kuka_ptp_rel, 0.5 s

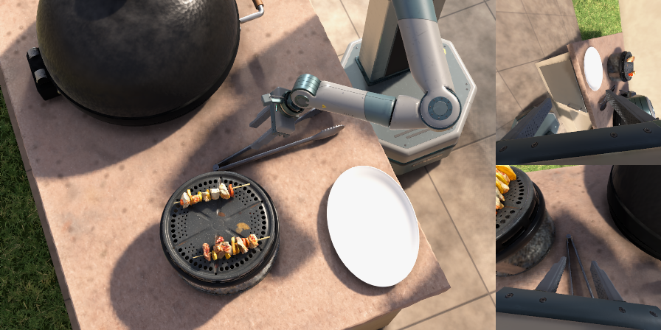R joints 76 2 106 124 130 58 -26, 275 -709 116, -9 -55 -83, -95 31 -10, 58. L joints 87 23 -81 69 -57 71 -151, 701 -19 311, -15 -69 -71, -15 -69 71, 128. Torso joints 865. Camera 1067 -931 2080, -34 8 -94, 36 93 -5

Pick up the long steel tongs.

R: PTP_REL {A1 -12.55, A2 -1.47, A3 -1.25, A4 -3.12, A5 14.79, A6 2.79, A7 -11.35}
L: PTP_REL {A1 -0.05, A2 -0.02, A3 0.01, A4 -0.14, A5 0.02, A6 0.04, A7 -0.12}
